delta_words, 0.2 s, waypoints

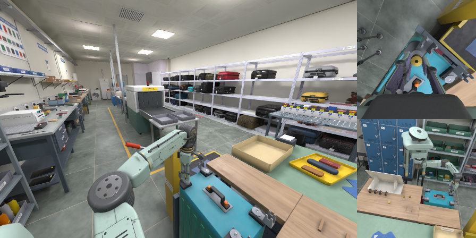R 43 468 530, 0 100 0, 34 0 94, 25. Base. Head 37 17. Camera 534, 0 29 96, 100 0 0

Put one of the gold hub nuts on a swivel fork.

R down 9 tipaway 0 close 10
